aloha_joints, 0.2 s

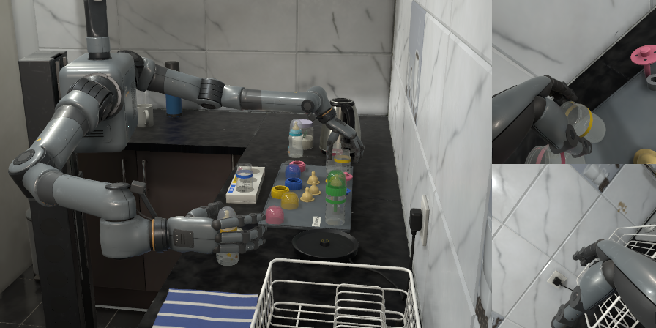R joints -28 63 44 72 149 -48 9, 434 -700 265, 75 66 1, 66 -75 0, 96, tips 17 -13 122, 29 106 123, 6 107 125, -18 107 121. L joints 63 26 -42 44 53 -54 6, 799 183 89, 0 0 -100, -96 29 0, 72, tips 16 -2 124, 28 -91 125, 6 -91 125, -13 -40 67. Torso joints 719. Base. Camera 427 -1777 727, 2 95 -32, 100 -3 -1
[1.104, 0.453, -0.732, 0.772, 0.931, -0.934, 0.100, 0.75, 0.016, -0.002, 0.124, 0.028, -0.091, 0.125, 0.006, -0.091, 0.125, -0.013, -0.040, 0.067, -0.495, 1.102, 0.772, 1.249, 2.605, -0.840, 0.149, 1.00, 0.017, -0.013, 0.122, 0.029, 0.106, 0.123, 0.006, 0.107, 0.125, -0.018, 0.107, 0.121, 0.719, 0.000, 0.000, 0.000]

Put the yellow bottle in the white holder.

[1.104, 0.453, -0.732, 0.772, 0.931, -0.935, 0.100, 0.65, 0.016, -0.007, 0.123, 0.027, -0.085, 0.125, 0.006, -0.086, 0.125, -0.013, -0.040, 0.066, -0.494, 1.102, 0.772, 1.249, 2.605, -0.840, 0.148, 1.00, 0.017, -0.013, 0.122, 0.029, 0.106, 0.124, 0.006, 0.107, 0.125, -0.018, 0.107, 0.121, 0.719, 0.000, 0.000, 0.000]
